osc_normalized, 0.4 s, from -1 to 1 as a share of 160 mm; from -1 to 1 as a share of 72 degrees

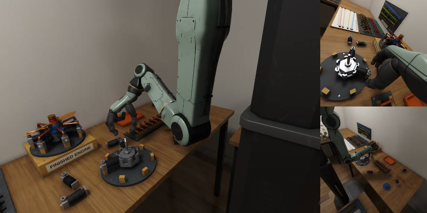R 429 14 113, -16 9 -98, 55 84 -1, 56, tips 19 18 149, 30 94 150, 8 94 150, -13 48 79. Base. Camera -129 380 475, 63 -68 -38, -75 -66 -5

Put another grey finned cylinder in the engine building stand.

[0.347, -0.609, 0.069, 0.007, -0.001, -0.433, 0.01, 0.000, 0.000, 0.000, 0.000, 0.000, 0.000, 0.000, 0.000, 0.000, 0.000, 0.000, 0.000, 0.000, 0.000, 0.000]
